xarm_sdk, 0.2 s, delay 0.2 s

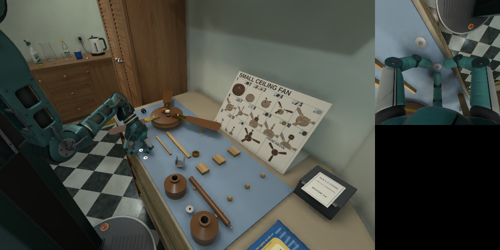R 251 224 6, 0 0 -100, -87 50 0, 27, tips 0 -22 137, 19 11 137, -18 11 136. Base. Camera 441 -378 566, 3 81 -58, 100 -6 -2
arm.set_servo_cartesian([250.5, 223.9, 6.1, -180.0, 0.0, -120.1])
arm.set_gripper_position(154)
arm.move_thumb(0.0, -22.0, 136.6)
arm.move_index(18.8, 10.8, 136.6)
arm.move_middle(-18.4, 10.6, 136.1)
base.move(0.0, 0.0, 0.0)

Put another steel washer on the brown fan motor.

arm.set_servo_cartesian([250.5, 224.0, 5.0, -180.1, 0.1, -119.9])
arm.set_gripper_position(100)
arm.move_thumb(0.0, -17.0, 136.6)
arm.move_index(14.8, 7.8, 136.5)
arm.move_middle(-14.4, 8.6, 136.1)
